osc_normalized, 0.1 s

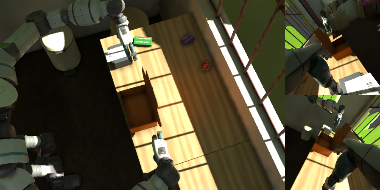R 712 -271 939, 4 17 -99, 19 97 17, 119, tips 21 -13 152, 30 130 154, 6 130 154. L 726 317 942, 3 -16 -99, -14 98 -16, 119, tips 21 13 152, 29 -127 155, 6 -130 155. Base. Camera 563 -665 2644, 9 38 -92, 95 -30 -3

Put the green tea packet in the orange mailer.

[0.000, 0.000, 0.000, 0.000, 0.000, 0.000, -1.00, 0.000, 0.000, 0.000, 0.000, 0.000, 0.000, 0.000, 0.000, 0.000, 0.000, 0.000, 0.000, -0.001, 0.007, 0.002, -1.00, 0.000, 0.000, 0.000, 0.000, 0.000, 0.000, 0.000, 0.000, 0.000, 0.160, 0.033, -0.006]
